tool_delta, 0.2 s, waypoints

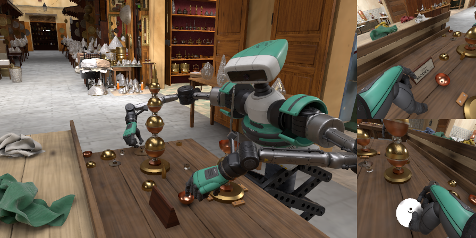R -194 545 1309, 42 89 -14, -27 -3 -96, 16, tips 17 25 106, 17 69 108, 6 43 74, -10 40 66, -21 39 60. L 83 466 748, -3 91 41, 100 0 8, 50, tips 15 -2 125, 15 -91 126, 7 -44 74, -10 -40 66, -21 -39 59. Base. Camera 578, 1 29 96, 100 -2 0

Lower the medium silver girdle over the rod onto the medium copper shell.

R500500518500500500499t500500500i500500500m500500500r500500500l501500500 L500500500500500500499t500500500i500500500m500500500r500500500l500500500 B500500500
